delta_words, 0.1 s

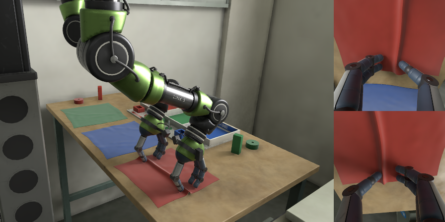R 83 495 704, 1 100 1, 81 -2 59, 31, tips 0 -26 146, 12 22 147, -12 22 147. L -32 496 863, 2 100 0, -81 2 -59, 34, tips 0 30 145, 12 -21 147, -12 -22 147. Base. Camera 513, 1 35 93, 100 -4 0

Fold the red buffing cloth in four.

R right 1 down 3 tipaway 0 close 5t500499500i500495500m500495500 L down 3 tipaway 0 close 4t500501500i500505500m500505500 B500500500
